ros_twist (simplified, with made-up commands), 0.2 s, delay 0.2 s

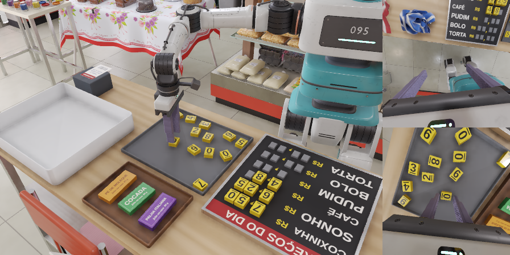R 418 -498 896, -1 1 -100, 100 5 -1, 44. L 266 158 1159, 0 0 -100, 0 -100 0, 128. Base. Camera 1171 -112 1573, -73 -31 -61, -36 93 -5

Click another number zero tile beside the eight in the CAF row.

right_twist: {linear: {x: 0.000, y: -0.003, z: -0.031}, angular: {x: 0.00, y: 0.00, z: 0.00}}
right_gripper: {position: 0.044}
left_twist: {linear: {x: 0.000, y: 0.000, z: 0.000}, angular: {x: 0.00, y: 0.00, z: 0.00}}
left_gripper: {position: 0.128}
cmd_vel: {linear: {x: 0.000, y: 0.000}, angular: {z: 0.00}}
